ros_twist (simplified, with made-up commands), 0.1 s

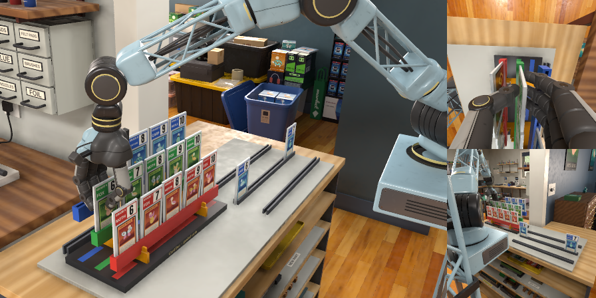R 715 527 205, 8 -1 -100, 99 -7 8, 3, tips 0 -15 176, 30 12 178, 0 12 178, -30 12 178. Base. Camera 92 1245 743, 39 -83 -40, -89 -45 5

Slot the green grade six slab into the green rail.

twist: {linear: {x: 0.000, y: 0.000, z: 0.000}, angular: {x: 0.00, y: 0.00, z: 0.00}}
gripper: {position: 0.004}
thumb: {thumb_x: 0.000, thumb_y: -0.014, thumb_z: -0.004}
index: {index_x: 0.000, index_y: 0.011, index_z: -0.001}
middle: {middle_x: 0.000, middle_y: 0.011, middle_z: -0.001}
ring: {ring_x: 0.000, ring_y: 0.009, ring_z: -0.005}
cmd_vel: {linear: {x: 0.000, y: 0.000}, angular: {z: 0.00}}
